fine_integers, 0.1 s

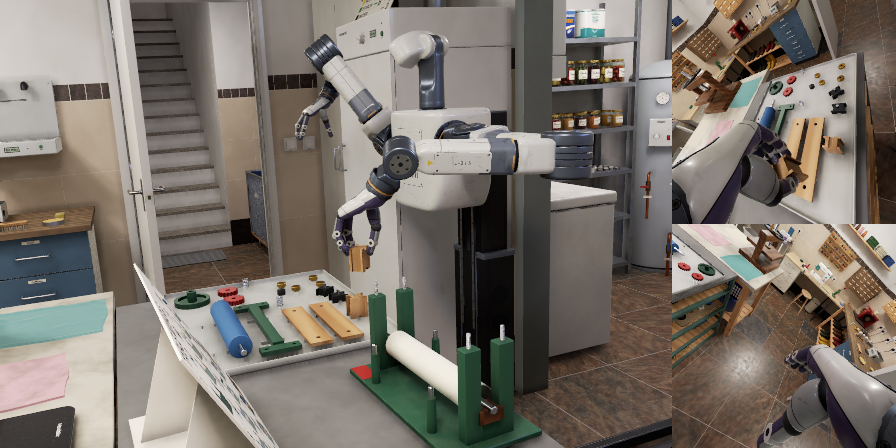R 193 -596 379, 0 0 -100, 100 0 0, 96, tips 15 -12 123, 21 106 124, 4 106 125, -13 107 122, -28 104 102. L 436 353 190, 0 0 -100, -64 77 0, 23, tips 16 -28 124, 21 -67 125, 4 -66 125, -13 -65 122, -27 -63 109. Base. Camera 914 1488 501, -34 -92 -20, -93 36 -6
19335,-59551,37949,22208,22210,0,9600,1492,-1204,12306,2112,10565,12424,394,10633,12532,-1256,10668,12163,-2811,10437,10222,43647,35287,18963,10608,-29571,25,2339,1589,-2788,12411,2128,-6656,12533,398,-6597,12471,-1280,-6461,12185,-2741,-6343,10903,0,0,0

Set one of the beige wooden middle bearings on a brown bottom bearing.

19332,-59574,37940,22209,22213,-8,9600,1492,-1200,12307,2112,10562,12425,393,10631,12533,-1256,10666,12164,-2811,10436,10223,44069,37412,20061,13397,-28438,-133,838,1674,-4972,11710,2073,-5332,12150,455,-6117,12316,-1250,-6094,12090,-2749,-6360,10905,-9,-1,1
